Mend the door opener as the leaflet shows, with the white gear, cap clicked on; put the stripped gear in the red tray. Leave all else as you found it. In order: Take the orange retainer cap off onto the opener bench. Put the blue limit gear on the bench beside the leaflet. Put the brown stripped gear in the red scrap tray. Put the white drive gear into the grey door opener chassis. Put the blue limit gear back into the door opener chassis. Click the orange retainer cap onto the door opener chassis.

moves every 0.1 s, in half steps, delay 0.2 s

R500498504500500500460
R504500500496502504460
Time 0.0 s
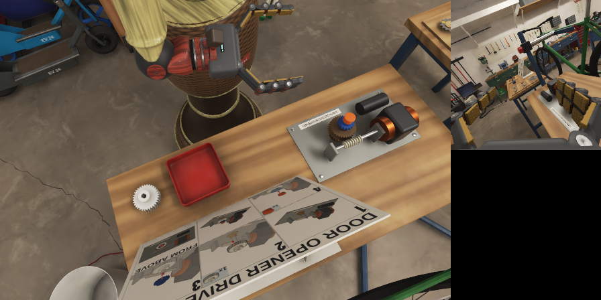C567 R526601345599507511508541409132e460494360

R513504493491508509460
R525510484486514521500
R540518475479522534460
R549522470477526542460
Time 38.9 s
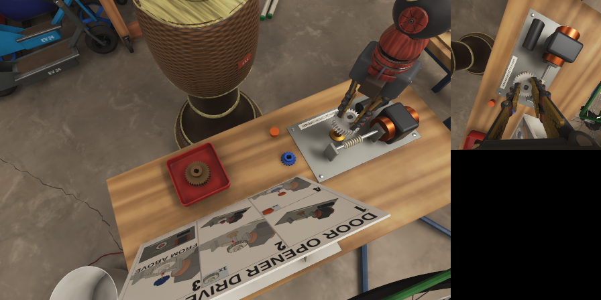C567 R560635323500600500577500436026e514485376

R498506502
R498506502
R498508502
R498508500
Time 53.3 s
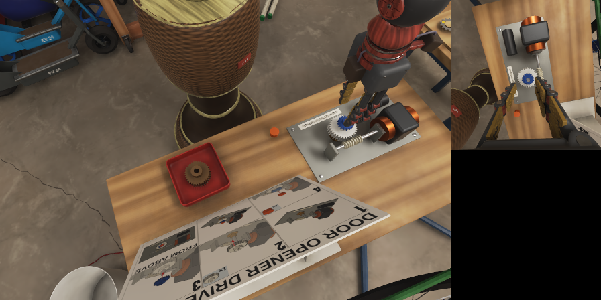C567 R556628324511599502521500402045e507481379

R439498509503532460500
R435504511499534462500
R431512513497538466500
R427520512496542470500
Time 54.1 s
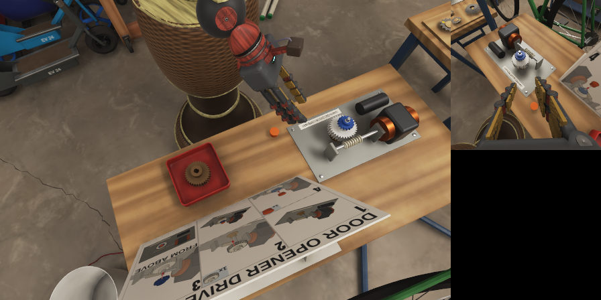C567 R527633329557579479466500406045e479483388

R445540508493536491500
R470534502494524496500
R492528497498512498500
R504518494
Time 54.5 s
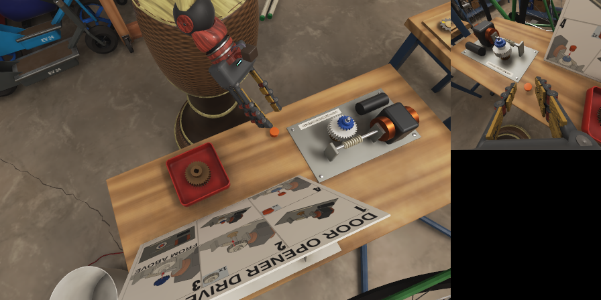C567 R513643331556572458440500420045e473493394

R504506496
hold
hold
hold
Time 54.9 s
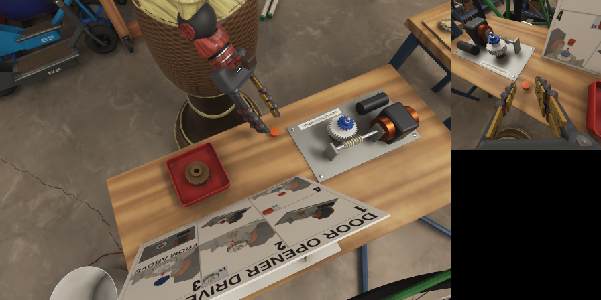C567 R514646330555572456437500422045e473497393

hold
hold
R500498502
hold
R500496502
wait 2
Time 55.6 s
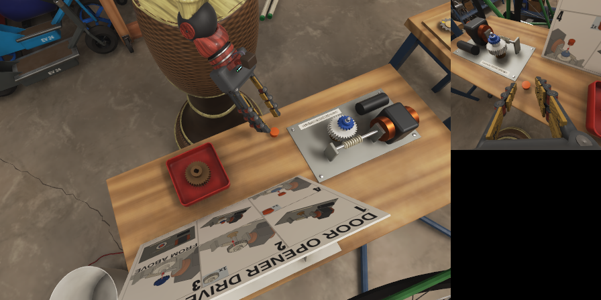C567 R514646330554572456437500422045e473497393

hold
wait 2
R508510495500500500491
R517524487
R517530485
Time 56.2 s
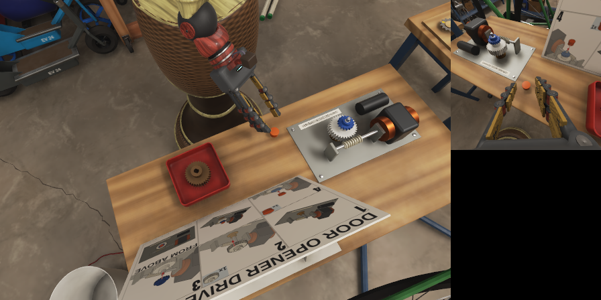C567 R514646330554572456437500422045e473497393

R515528489
R508514495
hold
hold
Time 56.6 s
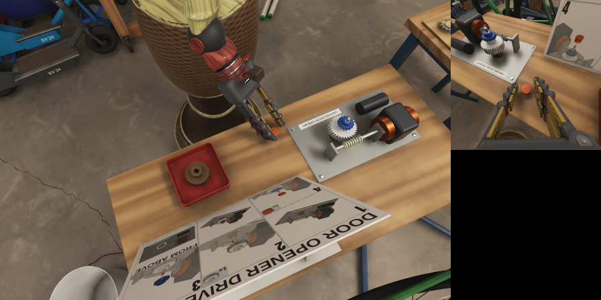C567 R518653327554572457437500422036e475503388

R498496502498502500464
hold
R500498502500500500500
hold
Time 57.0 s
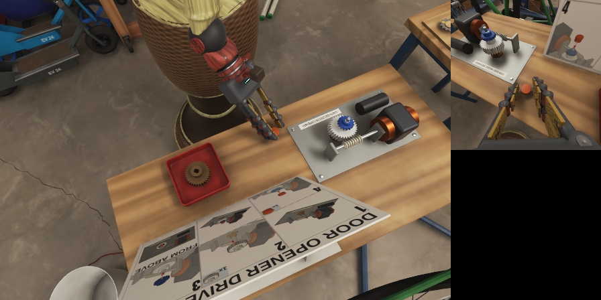C567 R518653327554571455437500423029e476503388

hold
hold
hold
hold
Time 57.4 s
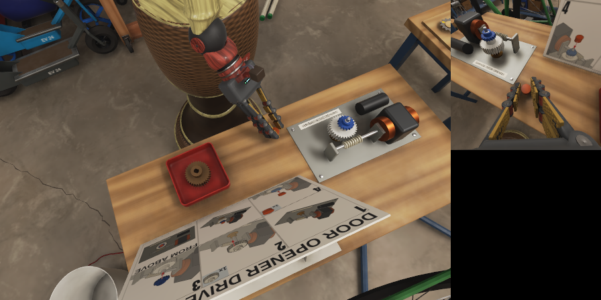C567 R518653327554572456437500423023e476503388

R500484502
R502466502
R508440503500498500500
R516418501500496500500
R526412500500494500500
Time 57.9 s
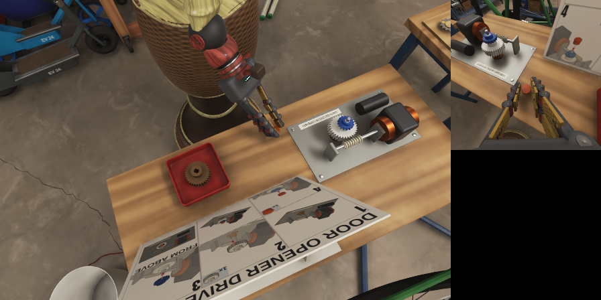C567 R518650327554572456437500423023e476501390

R538416499500492498500
R558432497500488498500
R577446494500484498500
R591464493500482498500
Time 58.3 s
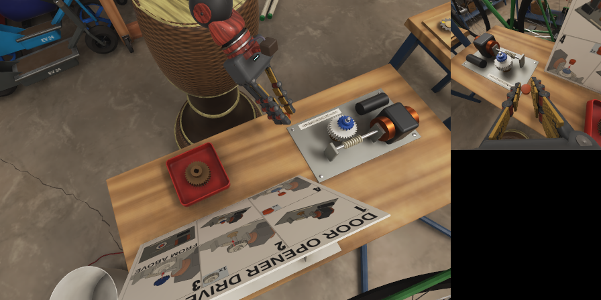C567 R524633327555572457439499421023e476488400

R595478494500480498500
R595486496500480498500
R587490495500482498500
R565500495500488498500
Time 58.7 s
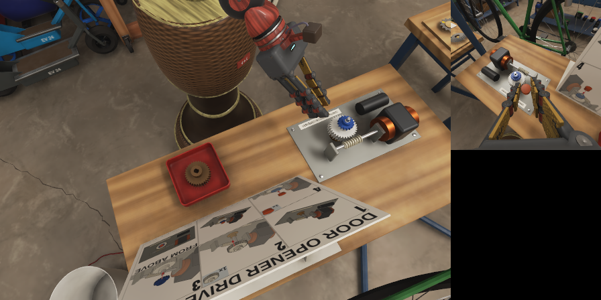C567 R543625325560572465450499414023e481485399

R540512499500492498500
R520518500
R506518500498498498500
R498512502
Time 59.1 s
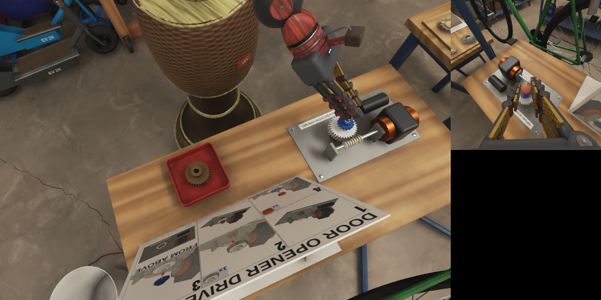C567 R558626324563572471459500409023e487487393

R498502502500500500500
R498498502
hold
hold
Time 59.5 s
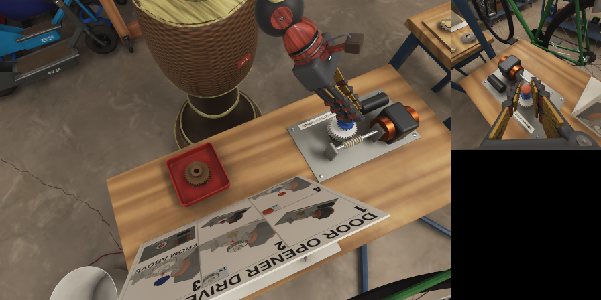C567 R559629324564571471459500409023e489489391

hold
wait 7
R498500500
R498502500
R498506500
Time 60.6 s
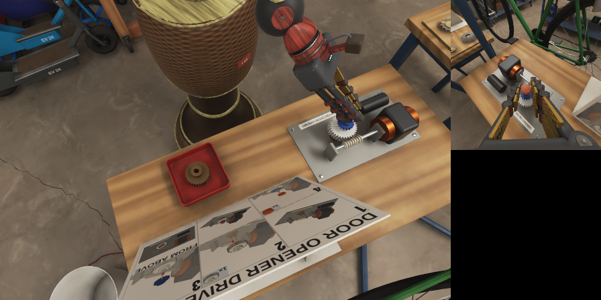C567 R559629324564572472459500409023e489489391

R498506500
R498508502
R498506502
R498506502
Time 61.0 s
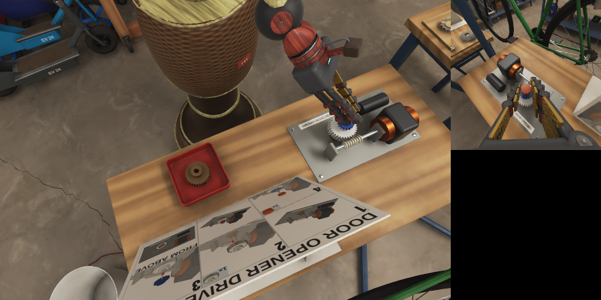C567 R558631324564572472459500409023e489490390

R498508500
R498510500
R498514502
R498518500
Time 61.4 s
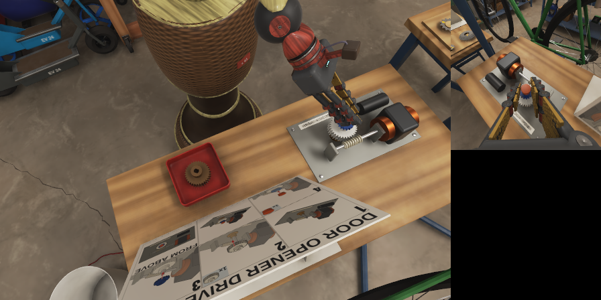C567 R558633324564571472460500409023e490492389

R498522500
R498498500500500500500
R498498500502500502500
hold
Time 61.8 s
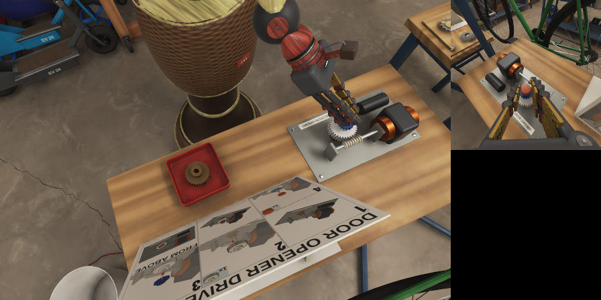C567 R558633324565570471460500408023e490493388

hold
hold
hold
R498496500
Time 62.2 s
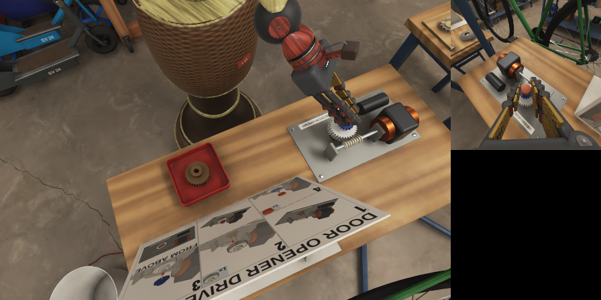C567 R558633324564571472460500408023e490492389

R498494500
hold
hold
R498494500500500500512
hold
